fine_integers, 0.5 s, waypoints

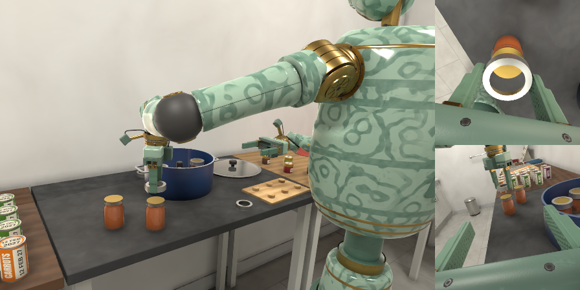R 424 39 192, 2 100 -3, 100 -2 0, 90. L 404 438 139, 0 0 -100, 79 -61 0, 58. Base. Camera -363 817 479, 77 -59 -25, -60 -80 6
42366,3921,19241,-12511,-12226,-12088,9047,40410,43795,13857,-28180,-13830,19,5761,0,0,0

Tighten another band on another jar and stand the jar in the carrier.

42386,3893,19241,-12508,-12224,-12088,9047,40452,43883,12798,-27805,-14616,27,4751,7,0,0
